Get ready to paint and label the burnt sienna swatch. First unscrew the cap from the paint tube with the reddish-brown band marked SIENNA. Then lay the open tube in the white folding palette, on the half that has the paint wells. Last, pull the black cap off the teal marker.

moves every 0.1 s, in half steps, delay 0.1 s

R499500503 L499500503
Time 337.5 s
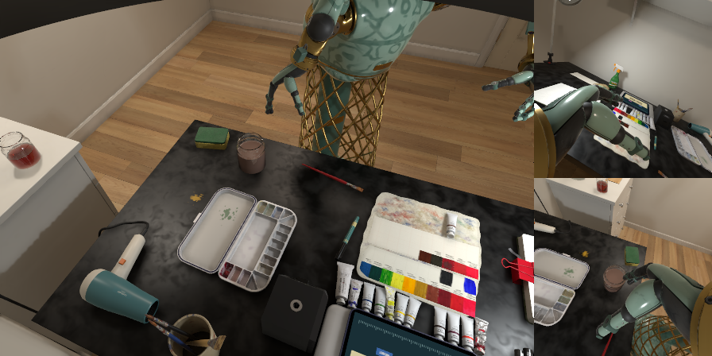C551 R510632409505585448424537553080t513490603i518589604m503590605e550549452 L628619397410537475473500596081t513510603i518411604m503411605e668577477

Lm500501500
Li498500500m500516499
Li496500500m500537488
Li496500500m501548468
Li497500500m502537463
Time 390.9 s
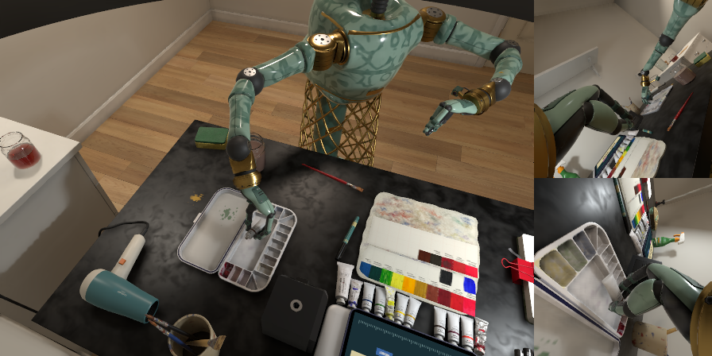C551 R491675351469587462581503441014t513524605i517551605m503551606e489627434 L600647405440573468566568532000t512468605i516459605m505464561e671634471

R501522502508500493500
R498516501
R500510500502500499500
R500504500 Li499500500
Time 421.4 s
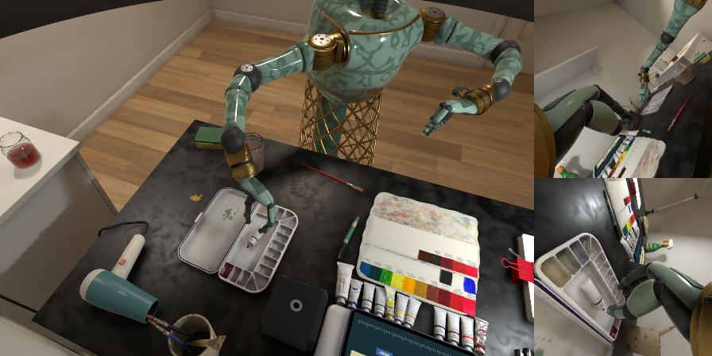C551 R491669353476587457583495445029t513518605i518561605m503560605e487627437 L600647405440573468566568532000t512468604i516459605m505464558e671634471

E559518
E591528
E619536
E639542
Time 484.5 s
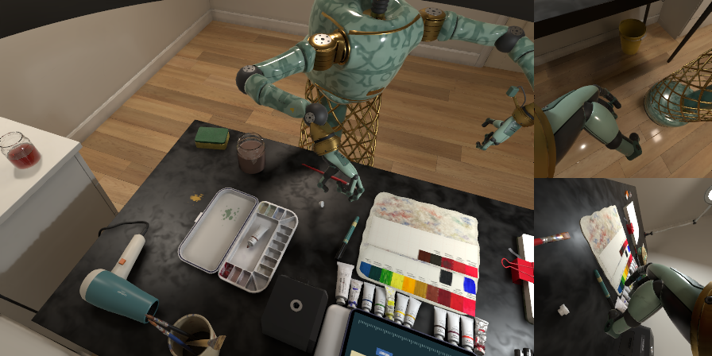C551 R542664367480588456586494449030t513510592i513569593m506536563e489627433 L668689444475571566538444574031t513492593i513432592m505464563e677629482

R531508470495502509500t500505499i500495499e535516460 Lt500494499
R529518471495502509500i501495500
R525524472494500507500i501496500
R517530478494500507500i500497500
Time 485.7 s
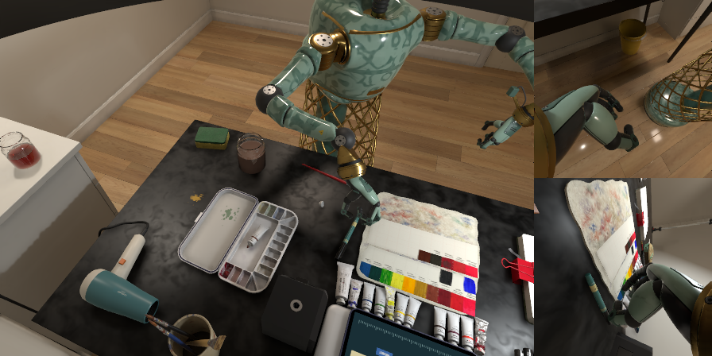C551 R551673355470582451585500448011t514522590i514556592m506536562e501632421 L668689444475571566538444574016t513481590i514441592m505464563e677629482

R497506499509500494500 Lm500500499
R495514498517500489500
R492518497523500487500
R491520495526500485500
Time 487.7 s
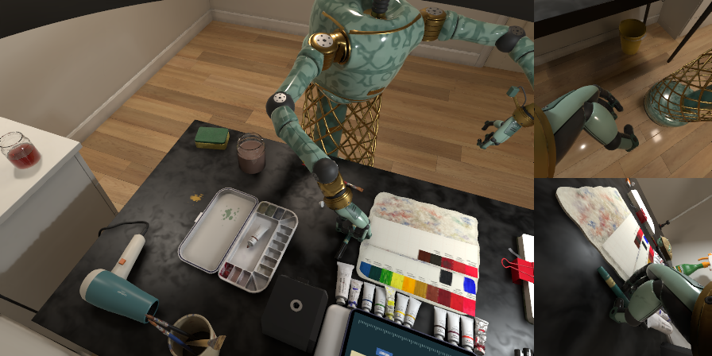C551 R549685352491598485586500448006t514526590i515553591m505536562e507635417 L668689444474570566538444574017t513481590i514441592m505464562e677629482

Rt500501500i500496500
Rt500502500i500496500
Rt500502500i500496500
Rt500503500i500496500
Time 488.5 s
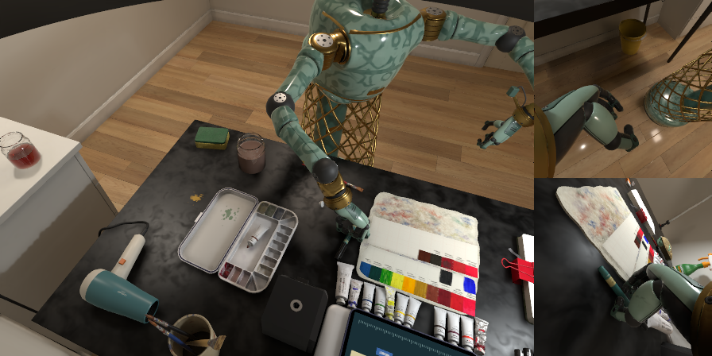C551 R549686352491598485586500448001t514528590i516548591m505536561e507635417 L668689444474571566538445574017t513481590i514441592m505464562e677629482

Rt501505498i501495498m500500497
Rm500500497
R499502503
Rt500506498m500500497
hold
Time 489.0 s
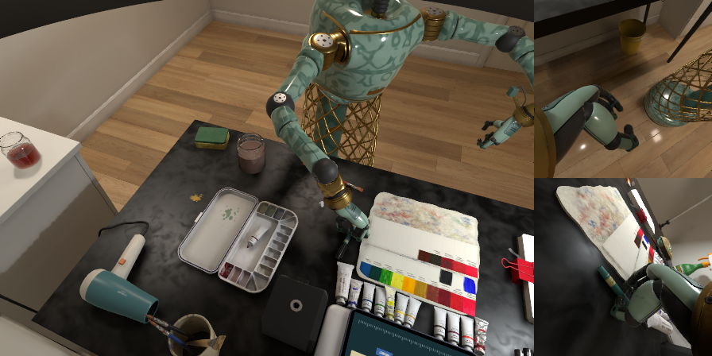C551 R549686352491598485585500448000t515529590i516547591m505536557e507635417 L668689444474571566538445574017t513481590i514441592m505464562e677629482

hold
Rt501505498m500500498
hold
hold
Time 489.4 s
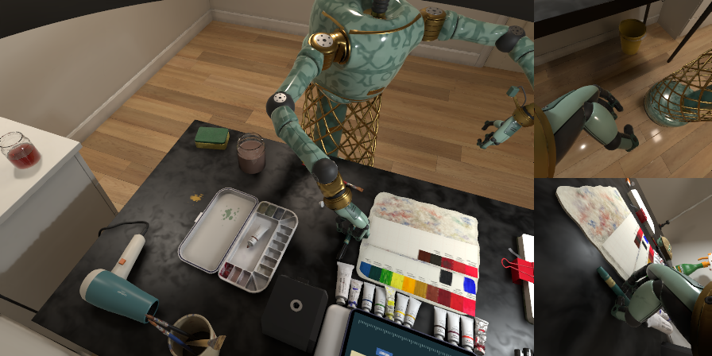C551 R549686352491598485585500448000t514529590i516547591m505536554e507635417 L668689444474571566538445574017t513481590i514441592m505464562e677629482

R500498504 L488484496495500504500
R500492504m500501499 L471466488487502510500
R500478506 L444452473471506518500
R502464510500496496500 L419442460457508528500
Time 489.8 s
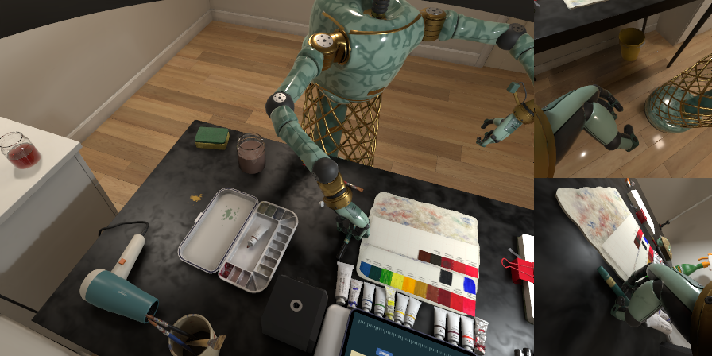C551 R549685352490598485585500448001t515529590i516548591m505537553e507634417 L664685442472574561542452577017t513481590i514441592m505464562e677628483

R505454517503484490500 L405442452454510530500
R507450527503472486500 L401448447452510526500
R510452541502460480500 L398452444453510523500
R515456552500454474500 L398454444454510521500
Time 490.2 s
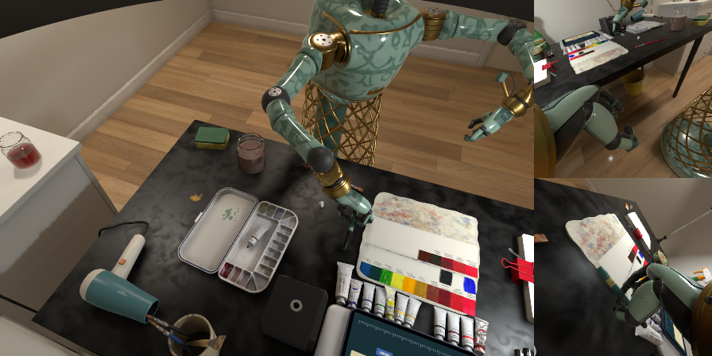C551 R551673358504599486594492466001t515529590i516548591m505537553e503631419 L640672428459585533555494583017t513482590i514441592m505464562e678626485

R518466560499452472500 L396458445454510519500
R517476562498452473500 L396460445453510517500e485522463
R519484563493452473500 L396462445451510513500
R520490565491452471500 L395464443451510511500
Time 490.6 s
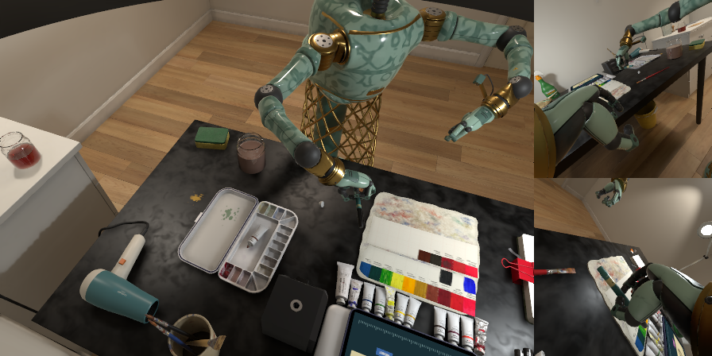C551 R555667371528595489596472501001t515529590i516548591m505537553e499633422 L618663415451587507561528574017t513482590i514441592m505464562e675629478

R520494565489454472500 L395468443450510510500
R519498563487454473500 L395470443451510507500
R519502562484456472500e502524504 L394472442448510504500
R519504557482458471500 L394476442444510501500
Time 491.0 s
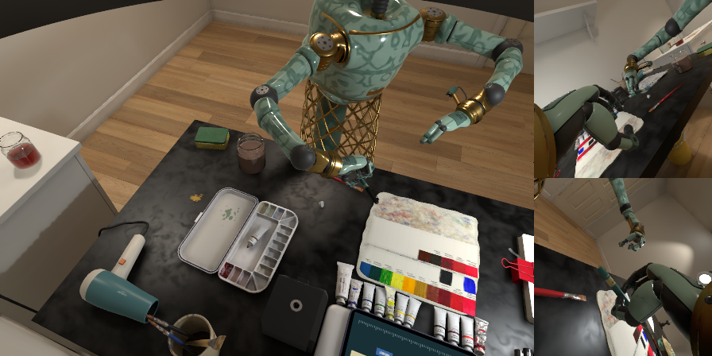C551 R559666382548588492584457532001t515529590i516548591m505537553e497634424 L597657402447583484564552557017t513482590i514441592m505464562e669631468

R516504550482460471500 L399486444443508497500
R512504540481464473500 L407492447445508497500
R507504527483474479500 L432502461455506497500
R504502516488482487500 L458510476469502498500
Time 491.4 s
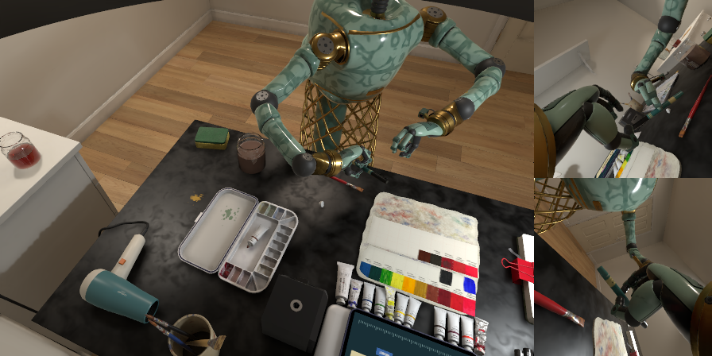C551 R562667392568574497560448561001t515529590i516548591m505537553e498639425 L575654388447571454569568525017t513482590i514441592m505464562e652640453

R504500509495490493500 L481508490484500498500
L496502500
R502500504
hold
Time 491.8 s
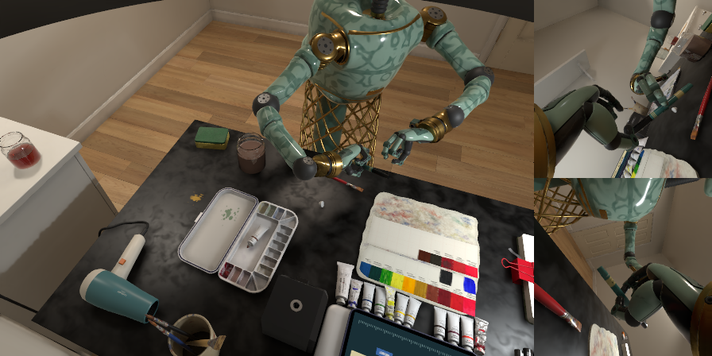C551 R563667393570571498555448565001t515529590i516548591m505537553e498640425 L573655386447568450570569520017t513482590i514441592m505464562e649642453

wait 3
L502498506
hold
L500498504
hold
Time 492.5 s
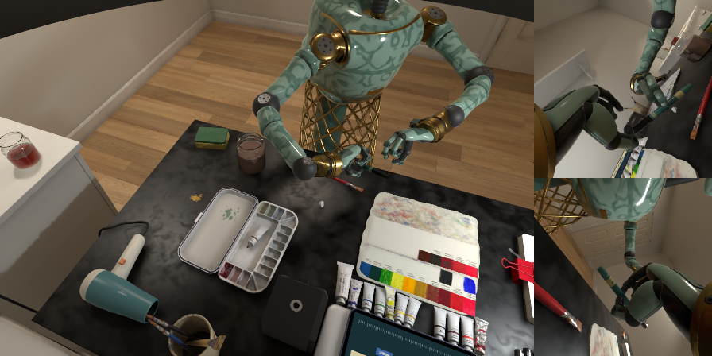C551 R563667393570572498555448565001t515529590i516548591m505537553e499640425 L573655386447568450570569520017t513482590i514441592m505464562e649642453

hold
L497508497i500499500
L493518492
L487522488501498502500
L484524487502498504500
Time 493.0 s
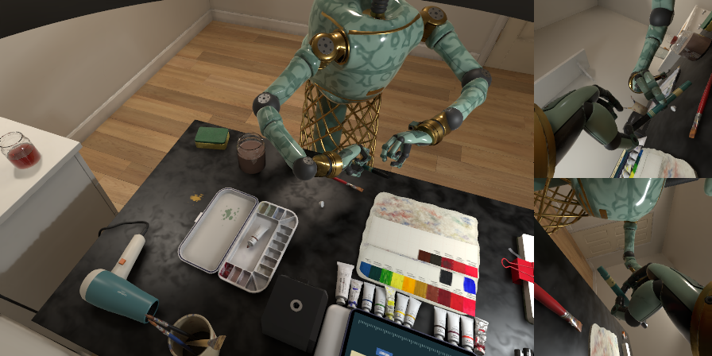C551 R563667393570572498555448565001t515529590i516548591m505537553e499640425 L572658385447568450569569521017t513482590i514440592m505464562e645645452

L485522489
L488516492
L494510496500500500500
L496506500
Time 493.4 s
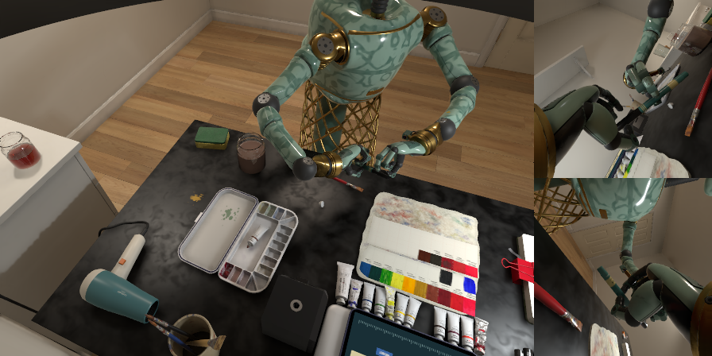C551 R563667393570572498555448565001t515529590i516548591m505537553e499640425 L569662382446568450568570522017t513482590i514440592m505464562e640649451

L498502501
hold
hold
hold
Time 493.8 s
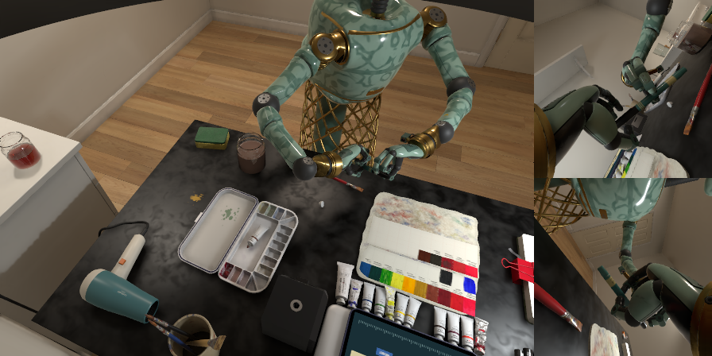C551 R563667393570572498555448565001t515529590i516548591m505537553e499640425 L568663381446568450568570522017t513482590i514440592m505464562e639650451

hold
hold
L502498506
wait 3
Lt501495500i500505500
hold
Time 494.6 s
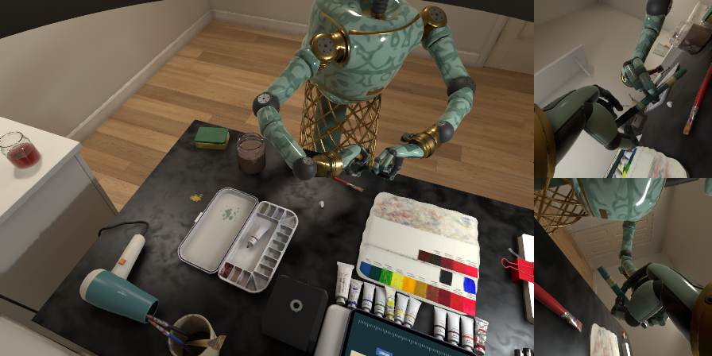C551 R563667393570572498555448565001t515529590i516548591m505537553e499640425 L568663381446568450568570522017t513481590i514440592m505464562e639649451

Li500505500
Li501505500
Ri500494497m500501500 Li501505500
Lt500499500i500505500
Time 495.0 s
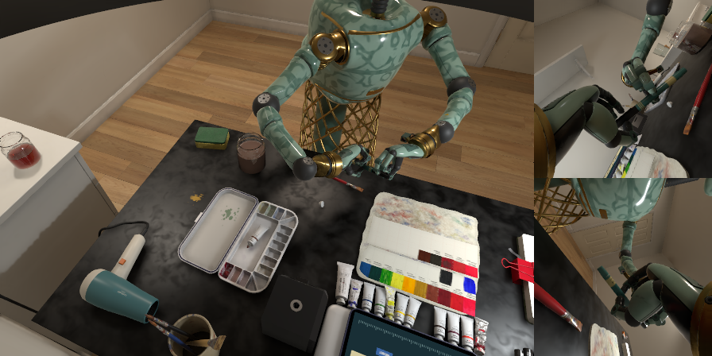C551 R563667393570572498555448565001t515529590i516548591m505537553e499640425 L568663381446568450568570522009t514477590i515446592m505464562e639649451

Lt500497500i500505500
Lt500497500i500505500
Lt501496500i501505500
Lt500497500i501506500
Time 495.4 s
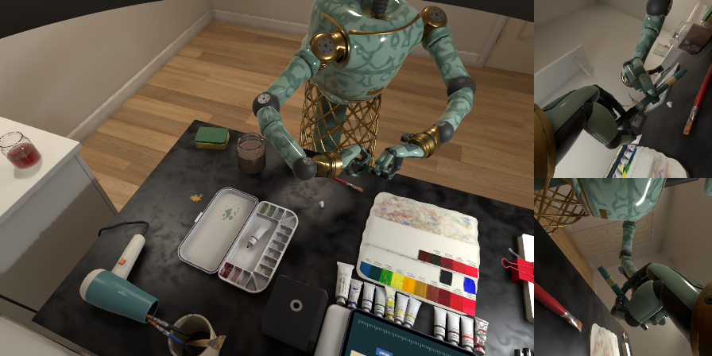C551 R563667393570572498555448565001t515529590i515547591m505538553e499640425 L568663381446568450568570522004t514474591i515452592m505464562e639649451

Lt500499500i500501500
Lt500498498i500504497
Lt501493496i502508494m500500498
Lt501489494i502511492m500500497
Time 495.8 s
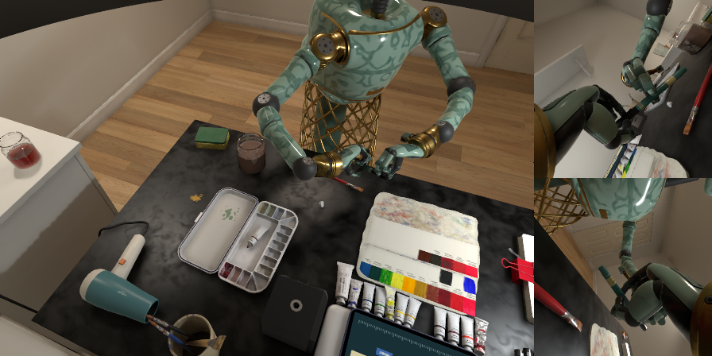C551 R563667393570572498555448565001t515529590i515547591m505538553e499640425 L568663381446568450568570522002t515473590i515454592m505464562e639649451

Lt501490495i502510494
Lt501489495i501512493m500500497
Lm500500497
hold
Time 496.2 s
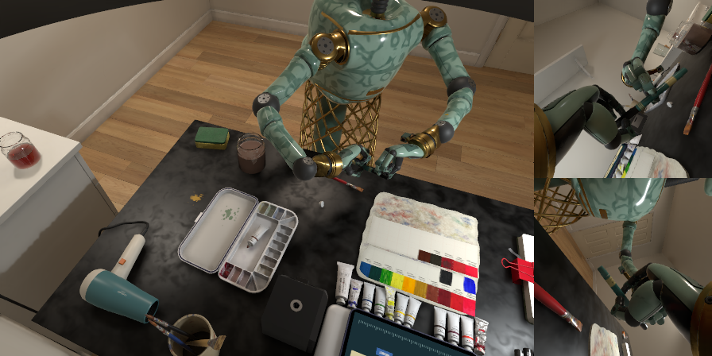C551 R563667393570572498555448565001t515529590i515547591m505538553e499640425 L568663381446568450568570522000t514472590i516455592m505464558e639649451

Lm500500497
Rt501510496i502491495 Lt502485493i503514490
Rt502515493i503486491 Lt502484492i503515489m500500498
Rt502516492i503485490 Lm500500498
Lm500499498
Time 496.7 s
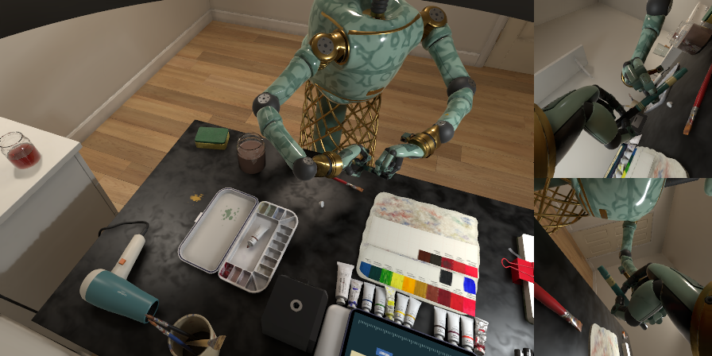C551 R563667393570572498555448565000t515530590i516547591m505538553e499640425 L568663381446568450568570522000t515472590i516455592m505464555e639649451

Rt501512494i502488492
Rt501507497i501492495m500500499 L502498504
R500500504i501492496 L502498504500500500500
L502498504
Rt501507497 Li503516488
R500500506 L503498503
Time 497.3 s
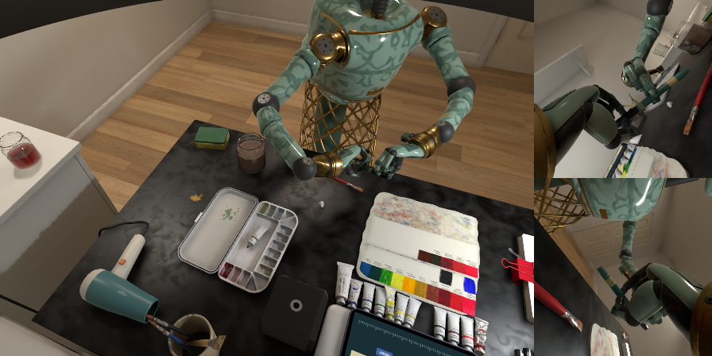C551 R563667393570572498555448565001t515529590i515547592m505538552e499640425 L568663381446568450568570522000t515471590i516455592m505463553e639649451

Rt501508497i502491495m500500501
R499500507t501510495i502490493 L503496501
Rt502511494i502488492 L504496500
R499500507t503513493i502487491 L504496500
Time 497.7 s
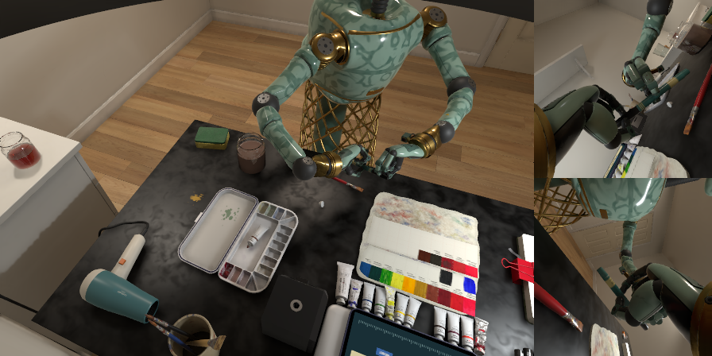C551 R563668393570572498555448565001t514529591i518547591m505538553e498640425 L568663381446568450568570522000t515471590i516455592m505463553e639649451

R499500507t503515492i501486490
R497500508t503516491i502485489 L504496500
R497500508 L504496500
R497502510t504516491 L506496500
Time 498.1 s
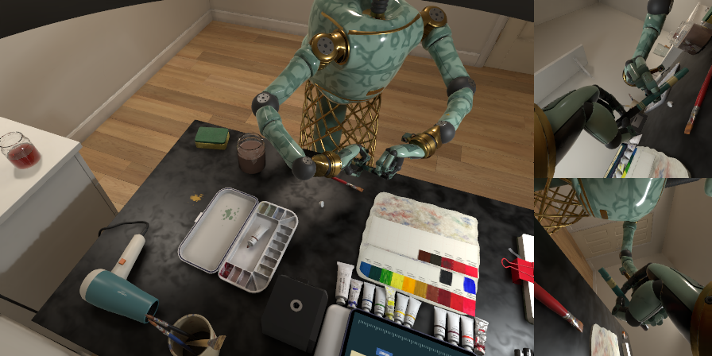C551 R562668393570572498555448565000t513529590i516547592m505538553e498640425 L568663381446568450568570522000t516471590i516455592m505463553e639649451

hold
Rt504514492i503486490
Rt502510496i502490494m500500499
Rt502507497i501493495
